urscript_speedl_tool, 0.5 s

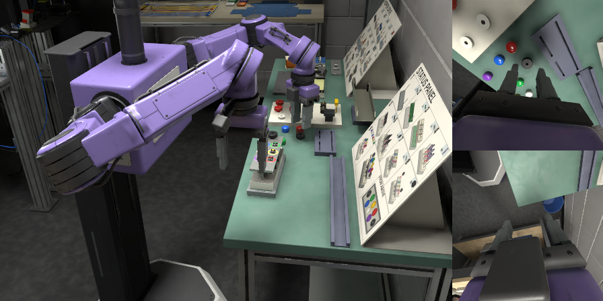R 13 491 817, 0 100 0, 97 0 -25, 70. L 196 612 1248, 0 100 0, 53 0 -85, 39. Camera 672, -2 49 87, 100 4 0

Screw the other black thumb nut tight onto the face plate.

speedl(in_tool([0.000, 0.000, 0.000, 0.00, 0.00, 0.00]), a=5) # right
rq_move(66) # right
speedl(in_tool([0.001, -0.002, 0.016, 0.00, 0.01, -0.02]), a=5) # left
rq_move(150) # left
